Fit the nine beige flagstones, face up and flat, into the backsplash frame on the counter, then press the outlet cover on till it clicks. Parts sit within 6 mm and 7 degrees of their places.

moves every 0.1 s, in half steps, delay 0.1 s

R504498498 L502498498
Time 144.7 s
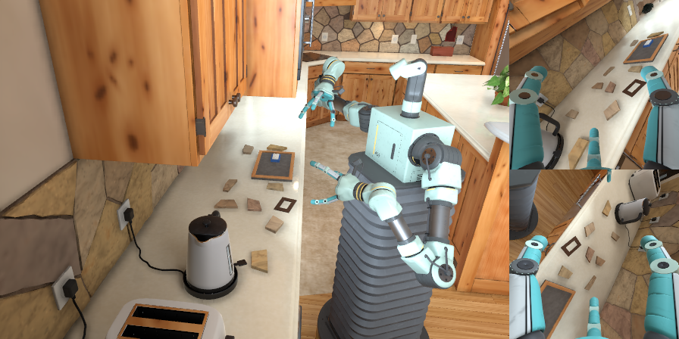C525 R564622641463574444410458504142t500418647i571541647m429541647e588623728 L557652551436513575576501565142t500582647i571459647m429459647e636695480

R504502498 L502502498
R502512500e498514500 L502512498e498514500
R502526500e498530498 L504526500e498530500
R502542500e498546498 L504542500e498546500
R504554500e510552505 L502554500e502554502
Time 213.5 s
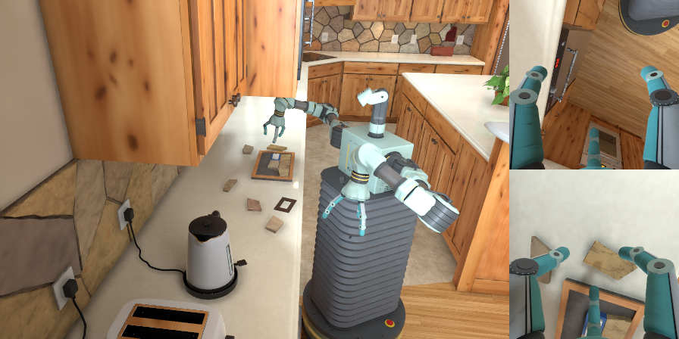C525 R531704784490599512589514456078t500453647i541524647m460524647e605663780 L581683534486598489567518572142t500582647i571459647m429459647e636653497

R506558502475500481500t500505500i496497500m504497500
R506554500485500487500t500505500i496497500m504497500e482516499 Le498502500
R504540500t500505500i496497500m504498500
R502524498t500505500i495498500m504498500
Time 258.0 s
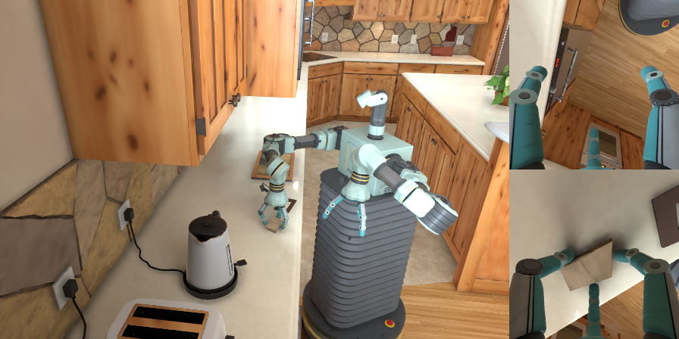C525 R520716583500600501599500511065t500460647i535520646m464521647e523661653 L581683534486598489567518572142t500582647i571459647m429459647e636653497

Rt500506500i496498500m504498500
Rt500501500i496498500m501500500
Rt500503499i498499499m503498499
Rt500506498i494496498m507495498
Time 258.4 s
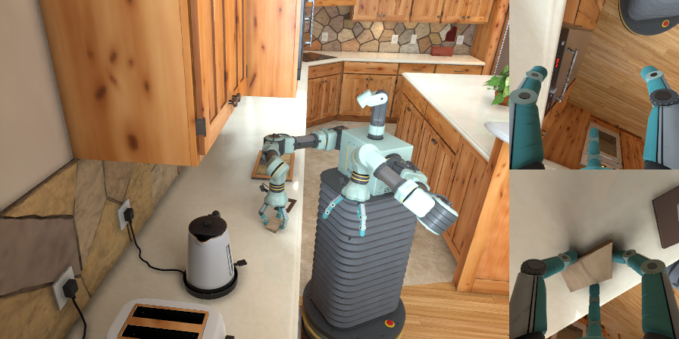C525 R520716583500600501599500511061t500462647i533519647m465521647e523661653 L581683534486598489567518572142t500582647i571459647m429459647e636653497

Rt500510497i490494497m512492497
Ri489494497
hold
Rt500509498
R502492502m511492497
R502474502
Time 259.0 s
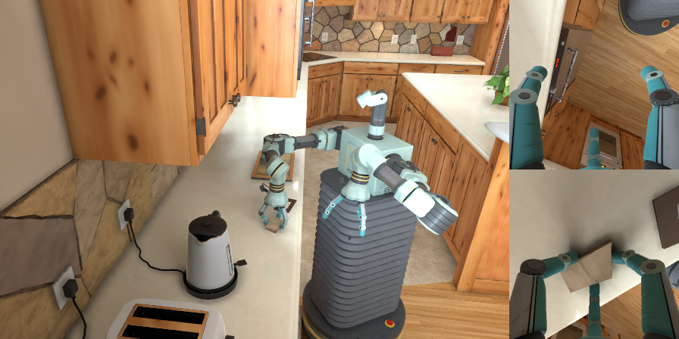C525 R520716583500600501599500511058t500464646i531518646m467520646e523661653 L581683534486598489567518572142t500582647i571459647m429459647e636653497

R502452504
R501446512498500500500
R503452524494500504500
R501460546490498507500
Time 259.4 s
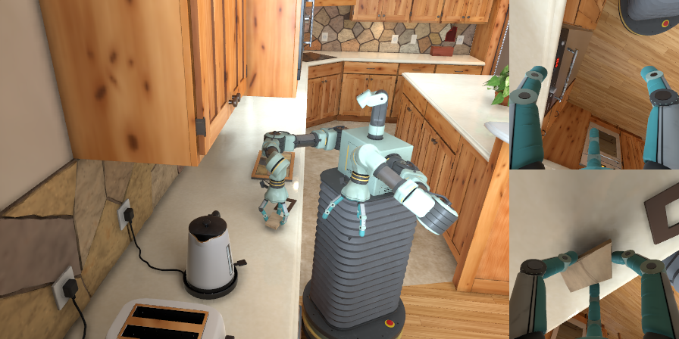C525 R520709584499600500599501511058t500464646i531518646m467520646e522656655 L581683534486598489567518572142t500582647i571459647m429459647e636653497

R500464568487498511500
R498466594483496517500
R499468618483494521500
R500472642483494523500
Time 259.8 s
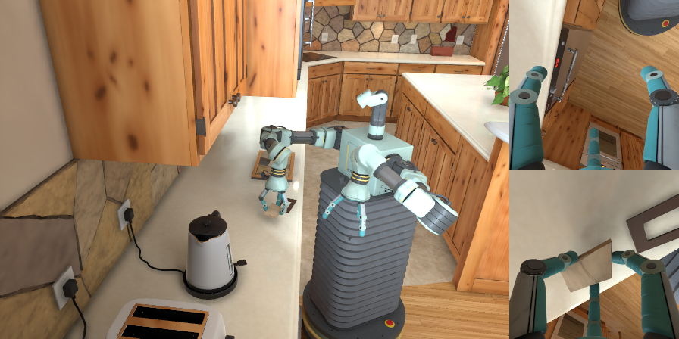C525 R520703598490599490598512513058t500464646i531518646m467520646e517654674 L581683534486598489567518572142t500582647i571459647m429459647e636653497

R499476658486494525500e492502666
R498480666493494524500m510491497e506500667
R498484668499492520500
R498488666505492514500
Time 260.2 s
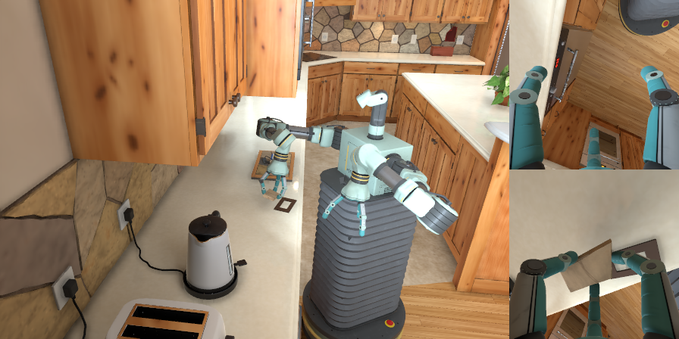C525 R519700623477596483596526515058t500464646i531518646m467520646e518654704 L581683534486598489567518572142t500582647i571459647m429459647e636654497

R498492666511494511500
R498494666516496507500
R496498668518496503500
R496498666518494497500
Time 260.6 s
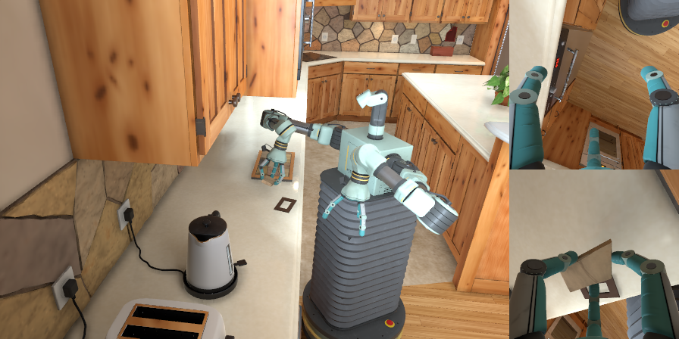C525 R518699656471595489593531521058t500464647i531518646m466520646e527653731 L581683534486598489567518572142t500582647i571459647m429459647e636654497

R496500666519494491500
R496500666519494487500
R494504666517494487500
R494506664515494485500
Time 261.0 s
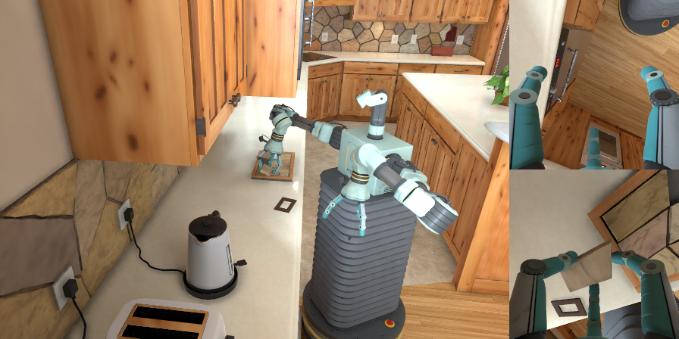C525 R517700685477597498594522527058t500464647i531518646m466519646e544655754 L581683534486598489567518572142t500582647i571459647m429459647e636654497

R494510662513492483500
R495512652507492480500
R496514638503494478500
R495516614499494478500
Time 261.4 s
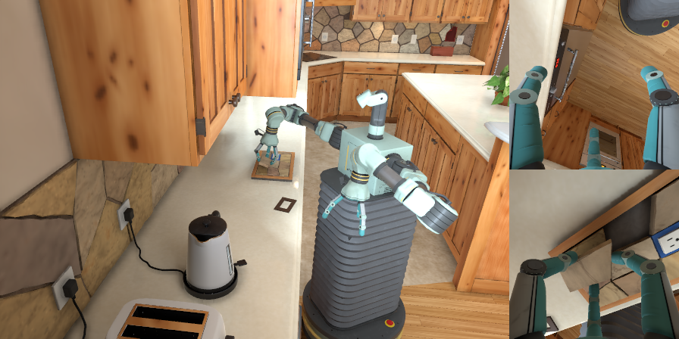C525 R516702713489599502594510532058t500464647i531518646m466519646e561661767 L581683534486598489567518572142t500582647i571459647m429459647e636654497

R497516590497496480500i492494498
R498518562499496486500
R500518540498498492500
R501512520
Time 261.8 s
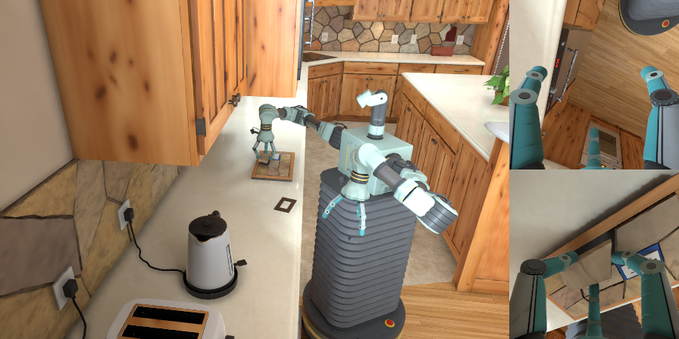C525 R515706725499600500594501534058t500463647i531518646m466519646e567664771 L580683534486598489567518572142t500582647i571459647m429459647e636654497

hold
hold
hold
hold
hold
